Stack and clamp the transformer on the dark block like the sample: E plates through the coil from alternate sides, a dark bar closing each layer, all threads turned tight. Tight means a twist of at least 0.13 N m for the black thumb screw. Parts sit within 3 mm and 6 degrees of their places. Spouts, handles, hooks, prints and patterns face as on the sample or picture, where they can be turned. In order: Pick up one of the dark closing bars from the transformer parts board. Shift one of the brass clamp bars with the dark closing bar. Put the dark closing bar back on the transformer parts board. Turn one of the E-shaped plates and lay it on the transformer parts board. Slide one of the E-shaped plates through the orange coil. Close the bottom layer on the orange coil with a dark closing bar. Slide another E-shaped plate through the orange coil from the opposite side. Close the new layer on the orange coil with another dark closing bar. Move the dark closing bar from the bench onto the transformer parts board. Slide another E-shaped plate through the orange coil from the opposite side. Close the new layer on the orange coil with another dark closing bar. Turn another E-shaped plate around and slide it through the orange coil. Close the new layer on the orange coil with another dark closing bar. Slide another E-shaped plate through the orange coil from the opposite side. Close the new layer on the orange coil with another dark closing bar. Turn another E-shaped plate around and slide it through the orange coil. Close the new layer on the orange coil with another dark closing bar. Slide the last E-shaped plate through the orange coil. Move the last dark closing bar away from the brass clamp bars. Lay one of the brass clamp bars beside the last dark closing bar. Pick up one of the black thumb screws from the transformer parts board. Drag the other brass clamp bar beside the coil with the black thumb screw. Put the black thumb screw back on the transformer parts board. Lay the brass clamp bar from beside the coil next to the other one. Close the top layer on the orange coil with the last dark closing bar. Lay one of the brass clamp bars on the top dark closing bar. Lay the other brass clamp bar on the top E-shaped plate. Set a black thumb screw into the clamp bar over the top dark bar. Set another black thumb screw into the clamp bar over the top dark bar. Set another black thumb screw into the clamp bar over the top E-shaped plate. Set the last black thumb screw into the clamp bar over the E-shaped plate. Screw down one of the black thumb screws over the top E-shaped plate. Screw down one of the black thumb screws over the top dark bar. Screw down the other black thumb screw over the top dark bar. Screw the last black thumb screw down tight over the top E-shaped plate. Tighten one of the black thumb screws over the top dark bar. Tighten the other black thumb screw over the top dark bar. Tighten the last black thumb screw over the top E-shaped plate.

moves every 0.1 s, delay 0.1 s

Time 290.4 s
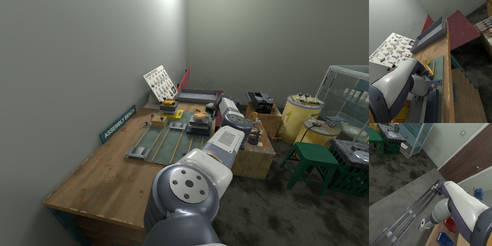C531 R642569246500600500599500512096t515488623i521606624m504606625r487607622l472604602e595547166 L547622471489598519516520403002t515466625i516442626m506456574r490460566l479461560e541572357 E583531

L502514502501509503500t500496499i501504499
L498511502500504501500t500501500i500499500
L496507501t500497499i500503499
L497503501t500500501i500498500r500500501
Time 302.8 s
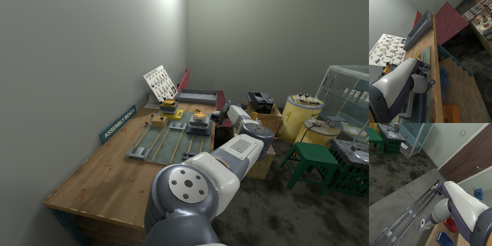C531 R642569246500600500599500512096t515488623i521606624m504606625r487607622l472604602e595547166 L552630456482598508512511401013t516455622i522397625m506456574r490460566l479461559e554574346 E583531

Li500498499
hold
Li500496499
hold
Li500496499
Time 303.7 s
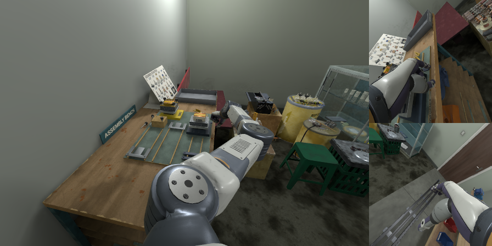C531 R642569246500600500599500512096t515488623i521606624m504606625r487607622l472604602e595547166 L552630456481598509511511401013t516455622i522396625m506456574r490460566l479461559e554574347 E583531

L497500515503508508500i500499500
L497501519504510509500i500497499
L496502520505511510500i500497499
L496503518504510509500i500497499
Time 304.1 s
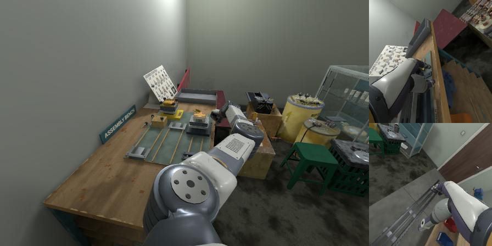C531 R642569246500600500599500512096t515488623i521606624m504606625r487607622l472604602e595547166 L551630463472595516498516401012t516454622i522397625m506456574r490460566l479461559e549576350 E583531

L497504514503508507500
L498504509502505504500
L500502504501503502500i500499500
L500500502
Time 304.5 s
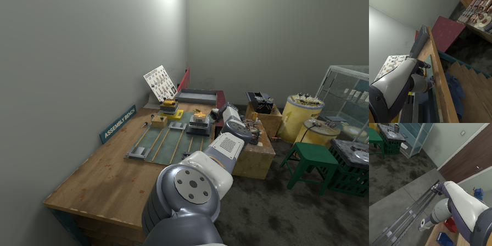C531 R642569246500600500599500512096t515488623i521606624m504606625r487607622l472604602e595547166 L549631468465591523486519403013t516454622i522396625m506456574r490460566l479461559e541578355 E583531

L500499501501500500500
L500500500i500502501
hold
Li500501501
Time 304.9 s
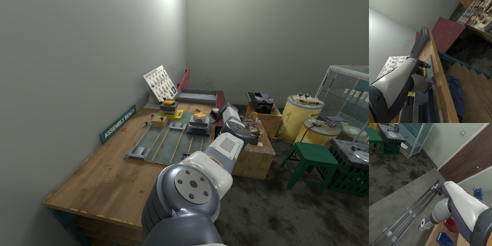C531 R642569246500600500599500512096t515488623i521606624m504606625r487607622l472604602e595547166 L549631469465591524486520403013t516454622i522397625m506456574r490460566l479461559e541578355 E583531

L499500500i500498499
L497501501501502502500
L494503501502504505500i500503501
L493504501502505506500i500506502
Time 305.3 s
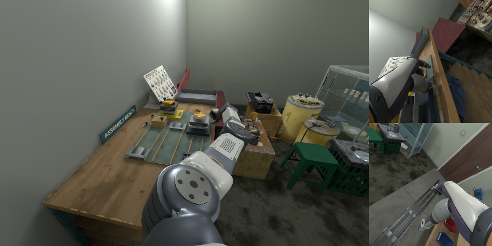C531 R642569246500600500599500512096t515488623i521606624m504606625r487607622l472604602e595547166 L548631469463590525484520403013t516454622i522396625m506456574r490460566l479461559e541579355 E583531

L493503501502504506500i500505501
L495503501i501500500
Lt497503500i500499499
Lt496505500i500502500
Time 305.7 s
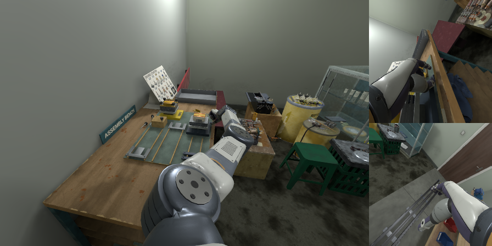C531 R642569246500600500599500512096t515488623i521606624m504606625r487607622l472604602e595547167 L546632470459587529478521405010t518453622i522401626m506456574r490460566l479461559e542581354 E583531

L496503503t495505500i500502500
Lt495503500i500504501
Lt495500500i499504501
Lt496497499i500499499
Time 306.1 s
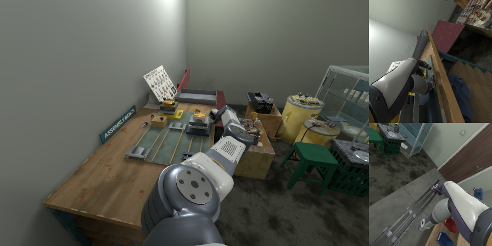C531 R642569246500600500599500512096t515488623i521606624m504606625r487607622l472604602e595547167 L547632470459587529478521405010t517455621i522404626m506456574r490460566l479461559e542581354 E583531

Lt496495499i500507501
Lt499497500i501507501
Lt501499501i501507501
L500499499t501501502i500507501
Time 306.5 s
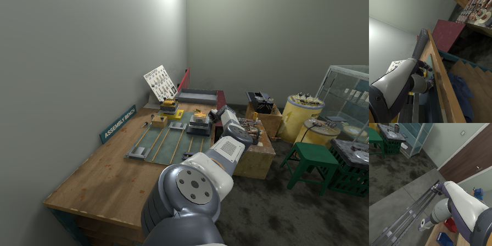C531 R642569246500600500599500512096t515488623i521606624m504606625r487607622l472604602e595547166 L546633470459587529478521405002t514450620i522411627m506456574r490460566l479461559e542581353 E583531

Lt501503502i500507501
Lt501504501i500507500
Lt501507501i500507500
Lt501506501i500507500
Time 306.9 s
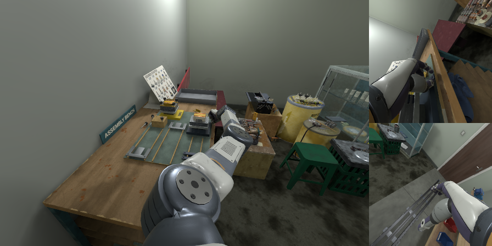C531 R642569246500600500599500512096t515488623i521606624m504606625r487607622l472604602e595547166 L546632470459586529478521405000t515451621i522419628m506456574r490460566l479461559e542581354 E583531

Lt500506501i499507499
Lt500506502i499507500
Lt500505502
Lt501504502i500504500
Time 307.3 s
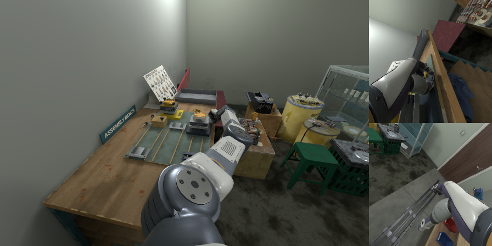C531 R642569246500600500599500512096t515488623i521606624m504606625r487607622l472604602e595547167 L546632470459586529478521405000t515454621i521425628m506456574r490460566l479461559e542581354 E583531

Lt501502502
Lt501499501
Lt502498501
hold
Lt501500501
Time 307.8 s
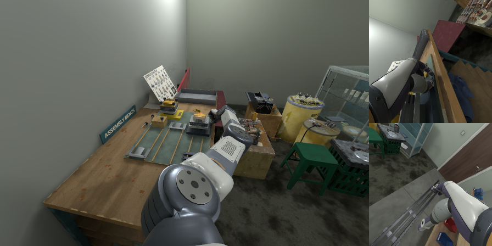C531 R642569246500600500599500512096t515488623i521606624m504606625r487607622l472604602e595547167 L546632470459586529478521405000t516453622i521427628m506456574r490460566l479461559e542581354 E583531

Lt501503501
Lt501505501
hold
L500502500t501506501
L501501500
L504501499
L505501498i500503500
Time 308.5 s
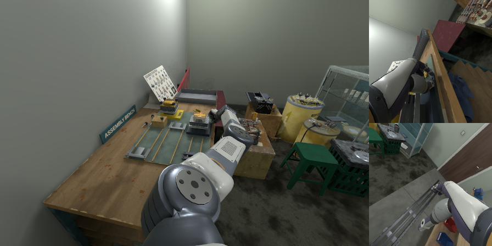C531 R642569246500600500599500512096t515488623i521606624m504606625r487607622l472604602e595547167 L546632470459586529478521405000t516454622i521428628m506456574r490460566l479461559e542581353 E583531

L507501497
L508501496t502502501i499504499
L508501496t503500500
L507501498t502498500i499504499
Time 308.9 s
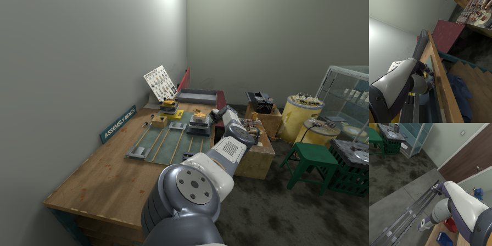C531 R642569246500600500599500512096t515488623i521606624m504606625r487607622l472604602e595547167 L548632469459586529478521405000t515457623i521430628m506456574r490460566l479461559e543581353 E583531

Lt500498500i500502500
L500500500
Lt499499500
hold
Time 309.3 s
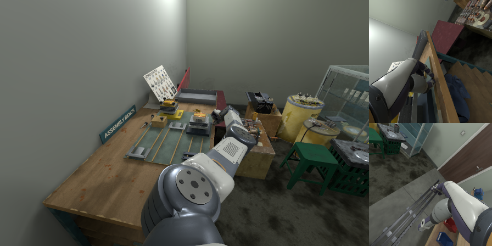C531 R642569246500600500599500512096t515488623i521606624m504606625r487607622l472604602e595547166 L550632468459587529478521405000t517455623i520433627m506456574r490460566l479461559e544581352 E583531

L501499500
L502494500
L504487499
L505478499e512485496
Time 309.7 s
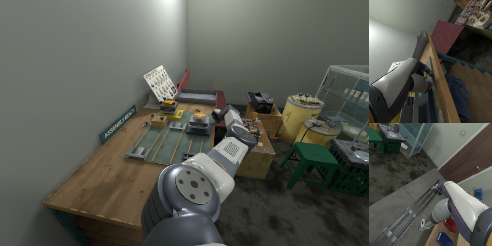C531 R642569246500600500599500512096t515488623i521606624m504606625r487607622l472604602e595547166 L550631468459587529478521405000t516455623i521434627m506456574r490460566l479461559e544581352 E583531

L505472499
L503475499
L501482499
L499491500
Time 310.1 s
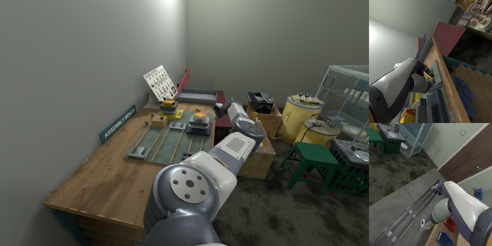C531 R642569246500600500599500512096t515488623i521606624m504606625r487607622l472604602e595547167 L552620468459587529478521405000t516455623i521434627m506456574r490460566l479461559e549575351 E583531

hold
hold
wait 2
Lt499509503i500490501m500499505r500500501
Lt499533505i501471498m499489523r499501512l500501506
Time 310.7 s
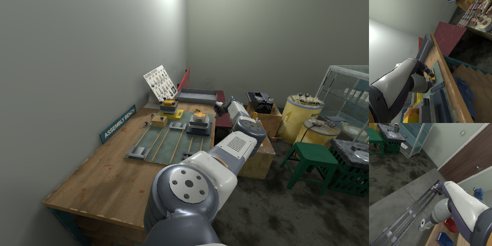C531 R642568246500600500599500512096t515488623i521606624m504606625r487607622l472604602e595547167 L552619468459587529478521405000t516455623i521433627m506456574r490460566l479461559e550573350 E583531

Lt498558498i501449487m497454540r497477541l499494529
Lt499563487i500453484m498423530r495435546l494462545
Lt499550480i500465482m499425509r498411523l491421523
Lt498528484l489425499
